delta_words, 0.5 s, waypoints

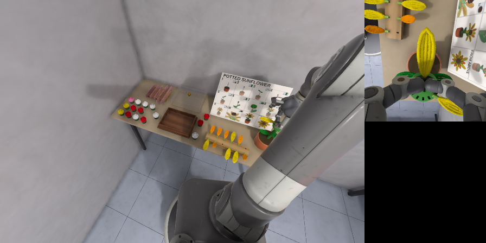R 498 597 426, -3 100 2, 36 -1 93, 0, tips 0 -13 158, 30 111 168, 0 9 160, -30 111 168. Base. Camera 812, 0 81 59, 100 0 0

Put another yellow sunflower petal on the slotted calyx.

R down 9t500502499i500500500m500497498r500500500 B500500500
